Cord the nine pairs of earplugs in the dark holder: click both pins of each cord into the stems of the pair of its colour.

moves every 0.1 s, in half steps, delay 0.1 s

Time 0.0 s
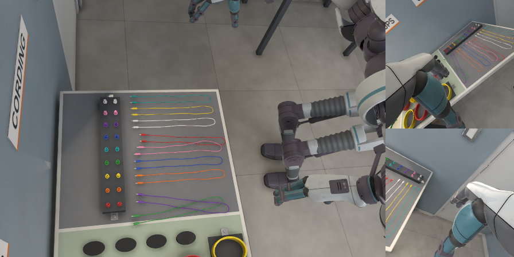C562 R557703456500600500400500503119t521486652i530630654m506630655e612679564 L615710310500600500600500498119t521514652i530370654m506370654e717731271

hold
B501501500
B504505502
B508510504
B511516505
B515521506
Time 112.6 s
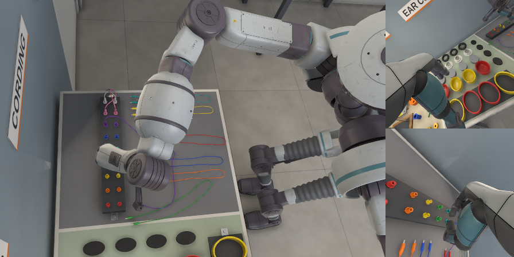C562 R491752346518591538409501540002t524542633i527575635m508554593e539674421 L592705237500600500599500511119t521514652i530370654m506370654e696727210

R537502431458566527500e502496468
R537506431462566532500e504488462
R536508428466568537500e507494454
R538508425470568540500
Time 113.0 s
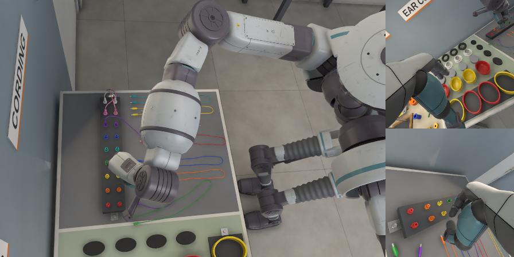C562 R498753330506600504438500578002t524542633i527575635m508554593e540672413 L592705237500600500599500511119t521514652i530370654m506370654e696727210

R541512424475566541500e503540435
R536516428481562543500e503564427
R533518433487556542500e507570421
R527520441493548536500e514558418
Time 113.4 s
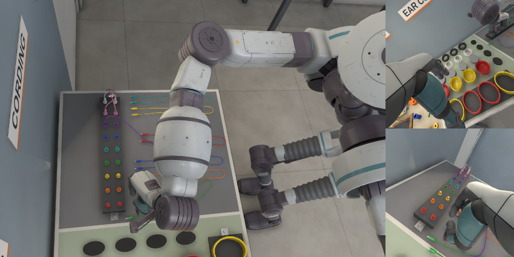C562 R505756314475597494478501597002t524542633i527575635m508554593e541683399 L593705237500600500599500511119t521514652i530370654m506370654e696727210

R523518451496540531500e520534424
R515522467500528522500e518522440
R509524479500518514500e513516458
R503516492
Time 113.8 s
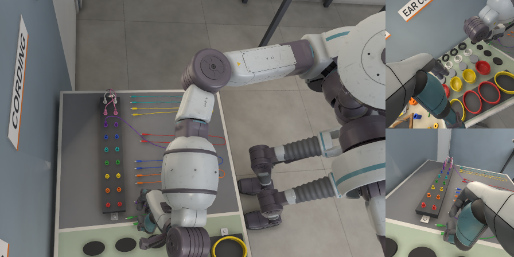C562 R508760307458591500500500600002t524542633i527575635m508554593e545689386 L593705237500600500599500511119t521514652i530370654m506370654e696727210

R501506498
hold
hold
hold
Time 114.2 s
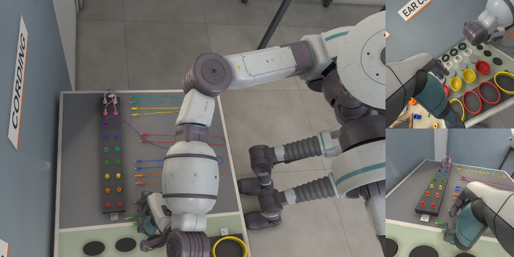C562 R508761306458591500501500600002t524542633i527575635m508554593e545689385 L593705237500600500599500511119t521514652i530370654m506370654e696727210

hold
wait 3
R491500499
R479504498
R471508500500502500500e501518496
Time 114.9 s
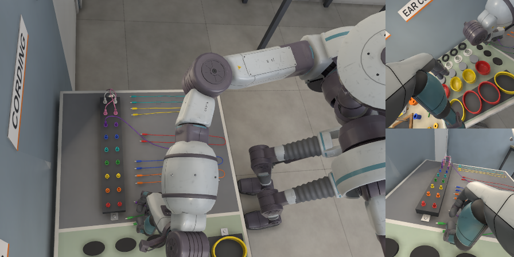C562 R506761306458591500501500600002t524542633i527575635m508554593e545689385 L593705237500600500599500511119t521514652i530370654m506370654e696727210

R469516499e500530500
R478524500e499528497
R491528499e501522496
R498524499
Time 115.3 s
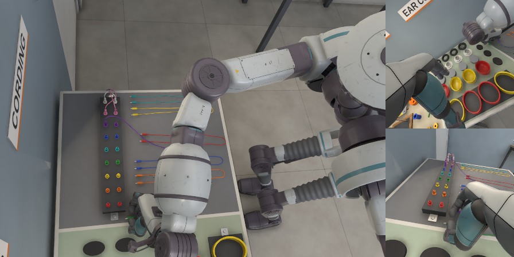C562 R501765306458591500502500600002t524542633i527575635m508554593e545695384 L592705237500600500599500511119t521514652i530370654m506370654e696727210

R500518500t500501500i500498500
R500512500t500504500i500495500
R500506500e499516502
Rt500504500i501495500e499516502
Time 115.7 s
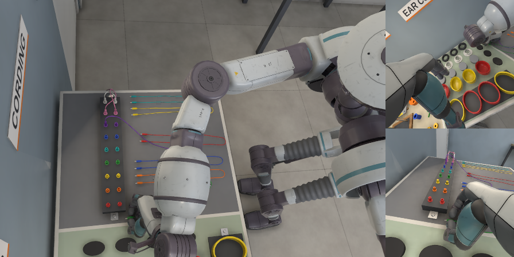C562 R501768306458591500501500600000t525545633i527571636m508554593e545697384 L593705237500600500599500511119t521514652i530370654m506370654e696727210

Rt500503501i501495500
Ri500495500
Rt499499500i500499499
Rt499501498i500498497m500500498
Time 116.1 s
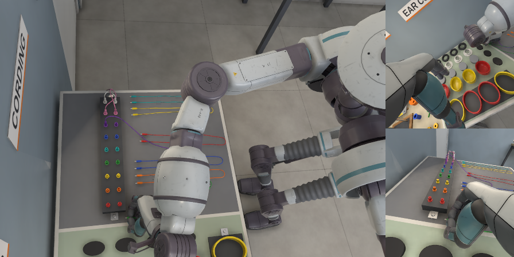C562 R501768306458591500501500600000t525547634i527568636m508554593e545698384 L593705237500600500599500511119t521514652i530370654m506370654e696727210

Rt500503497i501496496m501499496
Rt500504497
R502496501m500500496
R503486499t500503499i501497499m500500496
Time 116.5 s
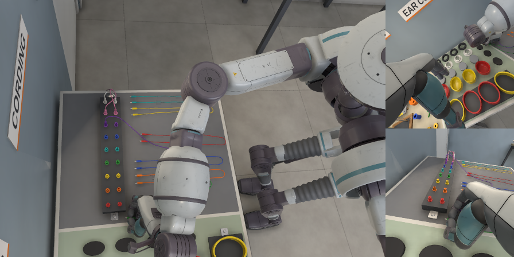C562 R501768306458591500501500600000t525547632i527568635m509553589e545698385 L593705237500600500599500511119t521514652i530370654m506370654e696727210

R504474501t499502499i500498499m500500496e499474497
R506464502m500500496e499462504
R506454509i500497499m500500496e498452511
R508450520e496448514
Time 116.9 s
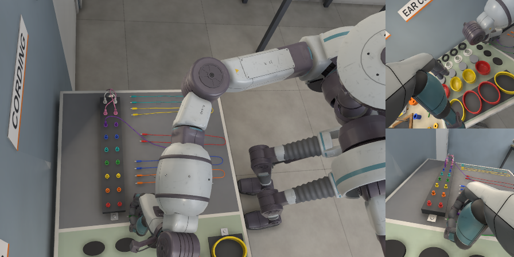C562 R503761307458591500501500600000t524547632i527568635m509554583e545691385 L593705237500600500599500511119t521514652i530370654m506370654e696727210

R509456540500502500500t500503499m500501498e490452537
R512470561m500502498e484458559
R510490574501504498500e483474565
R508504578501504498500t501504499i501496498m500501498
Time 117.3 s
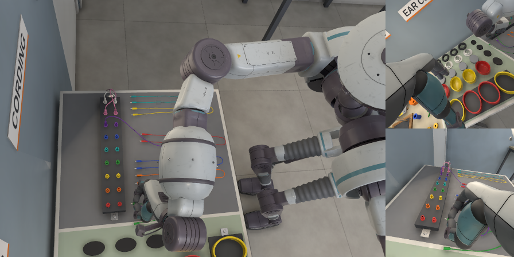C562 R505754318457590501502501600000t524547632i527568635m509555581e542682396 L593705237500600500599500511119t521514652i530370654m506370654e696727210

R503526560501504498500t501505498
R499542538i501495497e493510529
R496550517m500500499e498512503
R495544504t501504498i501496498e499514497
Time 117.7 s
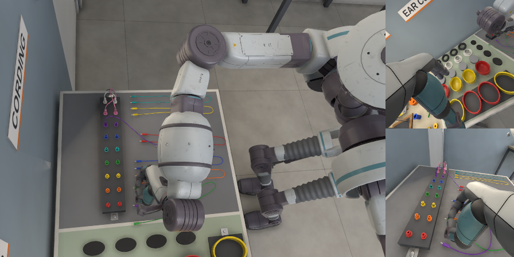C562 R505761327457590501504500600000t524547633i527568635m509556579e540684403 L592705237500600500599500511119t521514652i530370654m506370654e696727210

R496534499t501503498e499522494
R497526501t500502499i500498499e497530501
R497514501t500501500i500499500
Rt499500500i499500500
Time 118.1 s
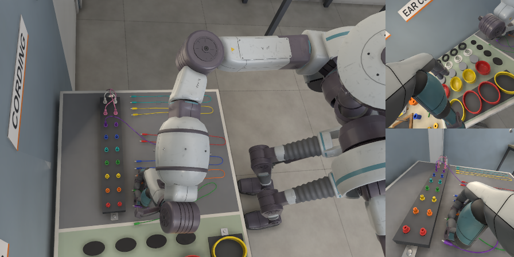C562 R504767327458591502504500600000t524547633i527568636m509556579e540689403 L592705237500600500599500511119t521514652i530370654m506370654e696727210

R501500498t500499500i500501500
hold
Rt500498500i500502500
Rt500496500i499506500m500499505
